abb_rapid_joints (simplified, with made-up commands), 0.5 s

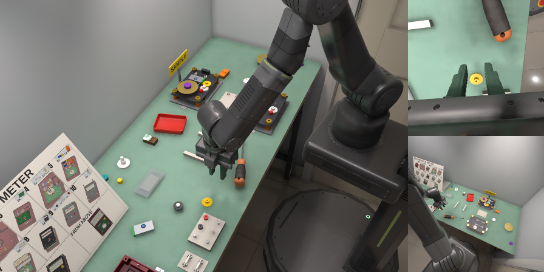R joints -63 44 97 0 39 145, 320 372 80, 0 -1 -100, -99 -14 0, 26. Torso joints 492. Base. Camera -84 889 947, 45 -51 -73, -79 -61 -5
MoveAbsJ [-63.3,44.0,97.3,-0.4,39.1,145.4], v10, fine, tool0;
g_MoveTo 26.4;
Set_torso [491.8];
Set_base [0.0,0.0,0.0];

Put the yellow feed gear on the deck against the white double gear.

MoveAbsJ [-66.8,51.4,88.5,0.0,40.1,148.7], v150, fine, tool0;
Set_base [-0.1,0.2,0.0];
